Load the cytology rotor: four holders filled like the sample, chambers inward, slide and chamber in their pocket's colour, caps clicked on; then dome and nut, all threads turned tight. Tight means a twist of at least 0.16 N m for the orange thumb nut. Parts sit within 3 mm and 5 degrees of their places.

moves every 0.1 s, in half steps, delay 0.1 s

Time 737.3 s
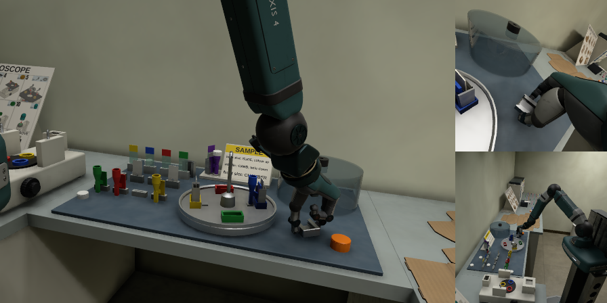C515 R543572393494599515592500539019t515522625i515569626m506543571e485444345

R497498507474458484500
R496500505476458483500i501497500
R496500505477458482500
R496500505478458479500
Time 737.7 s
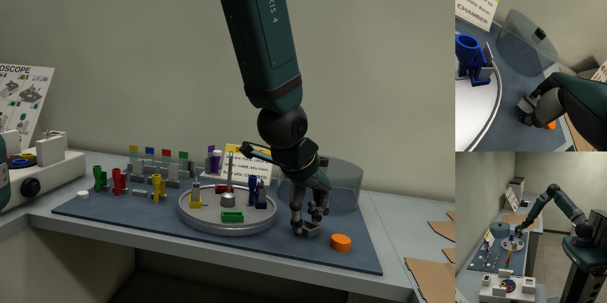C515 R542572393504600496576500565019t515522625i515569626m506543571e484444346

R494500505481458477500m500500501
R492502503481458474500
R494502502483460473500
R493502500483462470500
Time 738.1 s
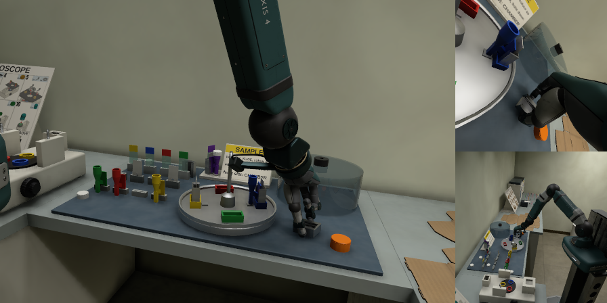C515 R542572394525596486552500585018t515522625i515569626m506543572e483444348

R493502500485462469500
R493504500485464466500
R493504500488466462500
R492506499491470460500
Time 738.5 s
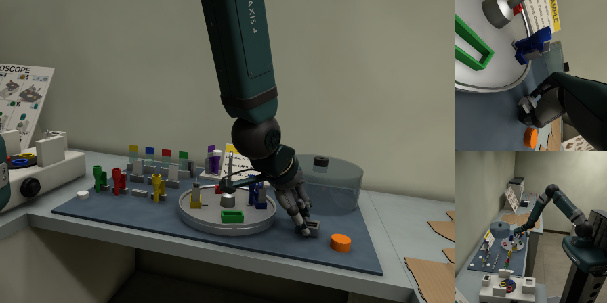C515 R542572394551585486527500596018t514523625i515569626m506543572e482445349

R493506497494474460500
R493504497494478465500
R496502498496488478500
hold
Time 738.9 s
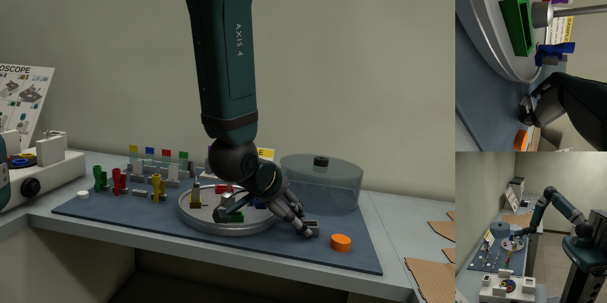C515 R541572394572569492510500599018t514523625i515569626m506543572e483449352

hold
R500500500500500500500
hold
hold
R500492500501502504500t501505499i500495499m500500499
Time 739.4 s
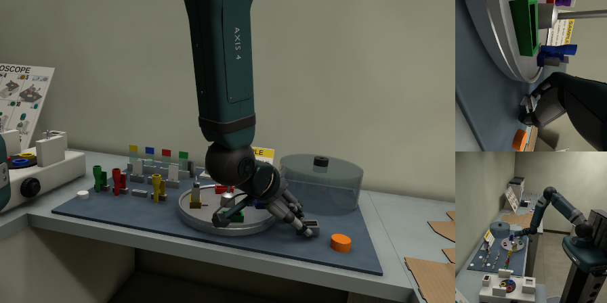C515 R541572394574566493509500600018t514523625i515569626m506543572e484449352

R503482500501506509500i500494499m500501498
R506478501505514524500t501506499
R506478501507524537500m500500498
R507480503510530542500m500500498
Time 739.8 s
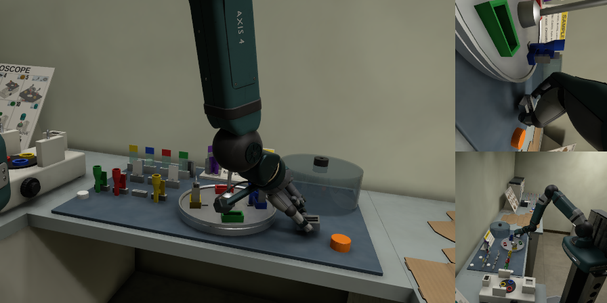C515 R541569394565575490516499599018t515523624i515568626m507544570e482446350

R508482501513536542500
R508484501515540541500
R507486500518542539500
R506488498520544535500
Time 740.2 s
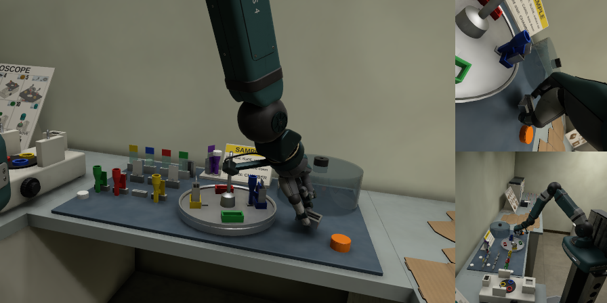C515 R542566394536592485542498591018t515523624i515568626m507544568e481440347

R506492498522546531500
R508494497524546527500
R506498495526546523500
R504500495528548522500
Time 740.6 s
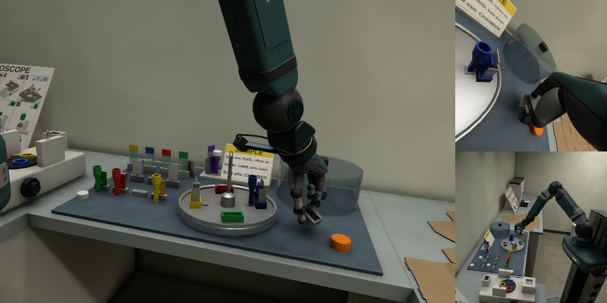C515 R542565394511599494570497571018t515523624i515568626m507544568e481439345

R503500493530548521500
R503500493532546517500
R503502493535546514500
R501504492537546513500
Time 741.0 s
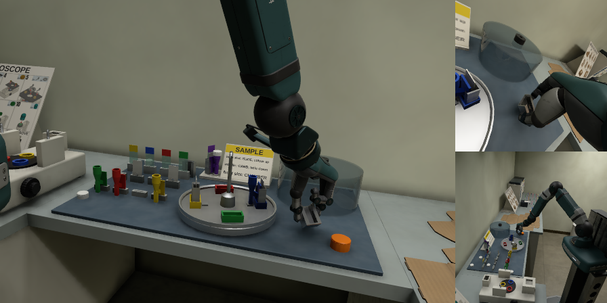C515 R542565393498599516591495542018t515523624i515568626m507544568e482439343

R499504491539544509500
R499504491541540505500
R497506492544538503500
R497508492547536501500
